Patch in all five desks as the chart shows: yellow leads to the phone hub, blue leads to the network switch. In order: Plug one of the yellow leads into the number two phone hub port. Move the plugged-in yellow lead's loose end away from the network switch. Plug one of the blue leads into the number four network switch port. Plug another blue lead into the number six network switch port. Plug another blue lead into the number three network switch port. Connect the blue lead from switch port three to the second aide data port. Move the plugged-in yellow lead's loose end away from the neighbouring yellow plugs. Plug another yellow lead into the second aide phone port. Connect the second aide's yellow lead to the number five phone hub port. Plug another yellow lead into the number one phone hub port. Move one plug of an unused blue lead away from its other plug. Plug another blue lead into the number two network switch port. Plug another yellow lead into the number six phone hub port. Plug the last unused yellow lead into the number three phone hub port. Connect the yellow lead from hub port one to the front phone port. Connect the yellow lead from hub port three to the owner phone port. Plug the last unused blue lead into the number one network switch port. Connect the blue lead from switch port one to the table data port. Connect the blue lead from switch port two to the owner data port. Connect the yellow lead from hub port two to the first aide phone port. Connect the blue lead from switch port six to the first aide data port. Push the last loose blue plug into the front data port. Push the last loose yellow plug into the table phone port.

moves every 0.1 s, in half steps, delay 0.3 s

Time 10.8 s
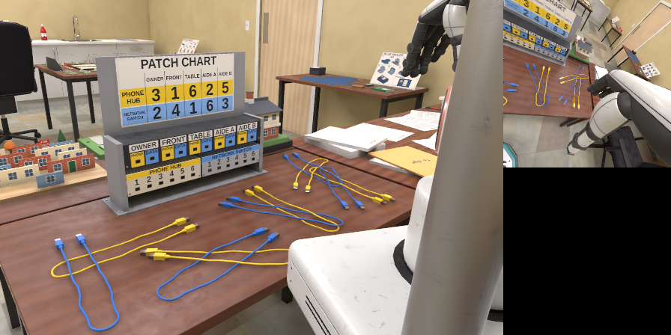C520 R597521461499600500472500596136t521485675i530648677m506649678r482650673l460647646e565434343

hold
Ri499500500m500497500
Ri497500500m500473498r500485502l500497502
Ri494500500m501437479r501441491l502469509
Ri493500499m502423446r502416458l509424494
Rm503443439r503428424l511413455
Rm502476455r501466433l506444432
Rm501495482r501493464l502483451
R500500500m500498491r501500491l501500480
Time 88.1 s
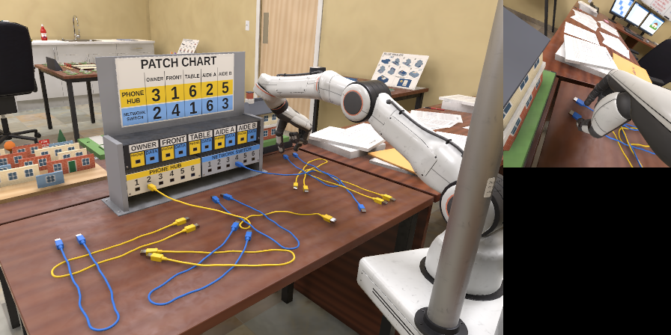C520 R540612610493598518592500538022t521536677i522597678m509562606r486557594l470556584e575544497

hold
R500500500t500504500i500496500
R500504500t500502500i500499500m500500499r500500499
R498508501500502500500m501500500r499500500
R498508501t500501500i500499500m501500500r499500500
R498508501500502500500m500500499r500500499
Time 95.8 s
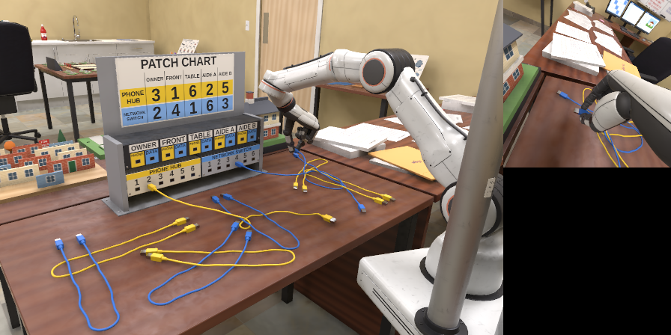C520 R547605587492598519592500540000t516552676i527579677m509564589r486561579l469560572e585517478

R542476389496488499500
R540476390497488497500
R525476391497488497500
R505476390496488499500
R463482415496488499500
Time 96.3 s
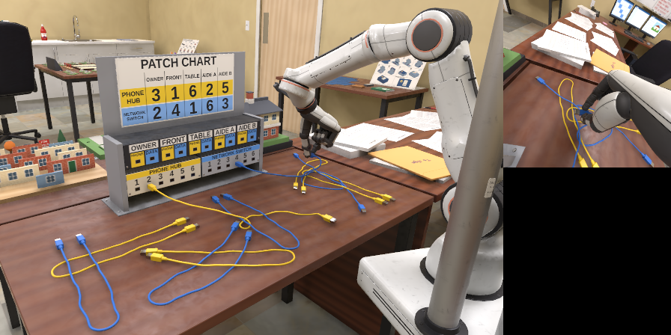C520 R556599560489598519587500550000t515551676i523579677m509564589r486561579l469560572e602499453

R419490453497488497500
R390498485497488497500t513538484i506466483
R384504504496490499500
R398512514496492501500
R421518520
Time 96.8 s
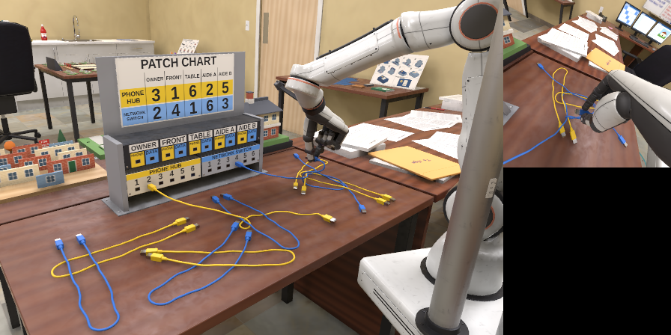C520 R543594539488598517579499561000t515551676i524579677m509564589r486561579l469560572e604497445

R450520520500498502500
R473520518
R489512512t514537484i505466483
R497504505i505467483
Rt513530489i504473488m500500499r500501499l500500499
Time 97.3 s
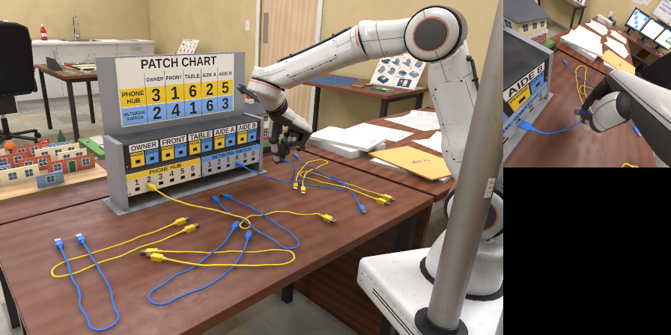C520 R524599543488598515577499563000t516552676i525579677m509565589r486561579l469560572e590503453

Rt511523492i503480492m500500498r500501498
Rt508518494i502486495
Rm499500500
Rt504518494m500500501r500500501l501500501
hold
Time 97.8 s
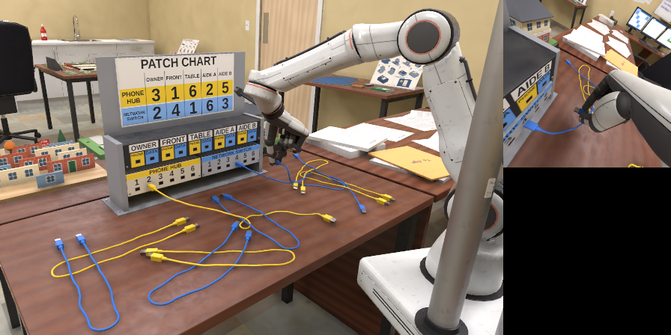C520 R524600543488598515577500564001t522550677i523580677m510565587r486562578l468560571e589503454

R499500504t502515496i503485495
R487508517502498500500t501513496i502487495
R476516531503496503500t501512497i502488496
R467522541505494505500i501489496m500500501
R465520543507494506500t501513496i502487496
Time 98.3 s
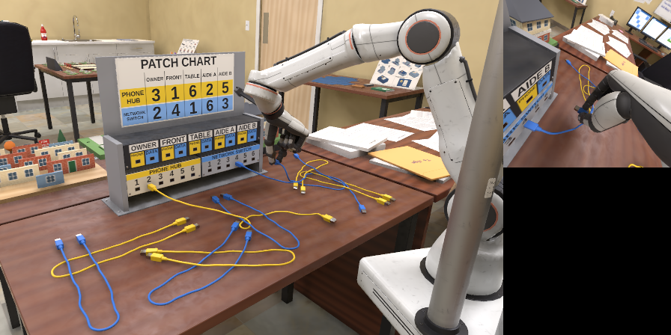C520 R522600545487598516577500564001t522550677i523581678m510565588r486562579l469560572e588504455

R468514539t502516495i503485495
R475508533503496503500t502517494i503483494
R484502523t502519494i503481493
R491498512t502521493i503479492
Rt502516495i502483494
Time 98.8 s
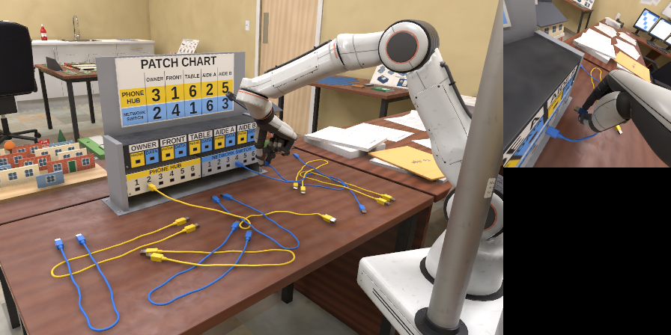C520 R514605555485597518574499567001t521550677i523581678m510564589r486562579l469560572e581510461

R502496500t502509498i502490497
hold
Rt502509498
hold
R500498500500504500500
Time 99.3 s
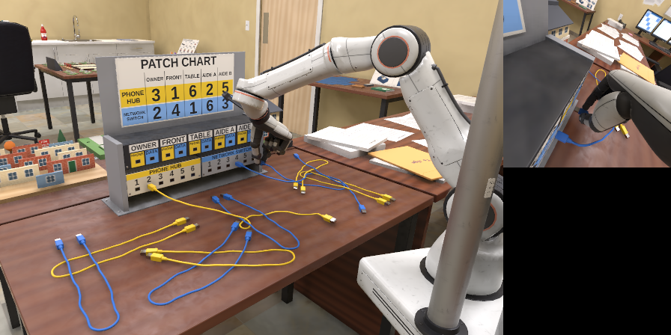C520 R512605558484597519574499568001t520550677i523581678m510565589r486562579l469560572e580511462

R498498501500510500500
R495498503500510500500
R497500505
R497498505i501491497
R499498506
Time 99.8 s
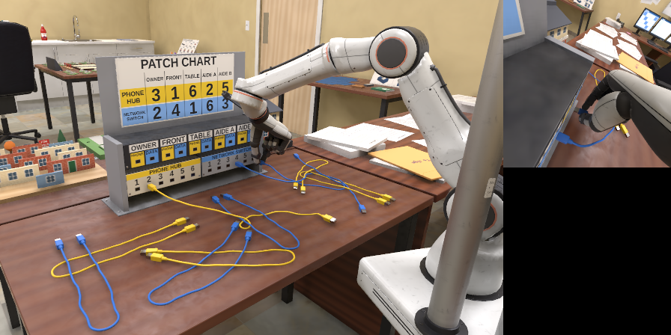C520 R511605558485597519577499564001t520550677i524581678m510565589r486562579l469560572e578513463

R499498504t501510497
R500498502
hold
hold
R500498498502502500500
